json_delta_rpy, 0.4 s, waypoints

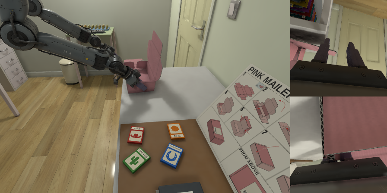R 395 -115 36, 67 10 -74, -1 99 13, 13. L 278 257 46, 70 0 -71, 2 100 2, 44. Base. Camera 269 -838 495, 15 80 -58, 98 -18 0

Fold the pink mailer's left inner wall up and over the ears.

{"right": {"position": {"x": 0.4, "y": -1.5, "z": -1.1}, "rotation": {"roll": 1.5, "pitch": -0.1, "yaw": 0.0}, "grip": 0.09}, "left": {"position": {"x": 33.8, "y": 3.5, "z": -13.3}, "rotation": {"roll": -1.0, "pitch": -0.6, "yaw": 1.2}}, "base": {"forward": -0.1, "left": 0.0, "turn_left": 0.0}}
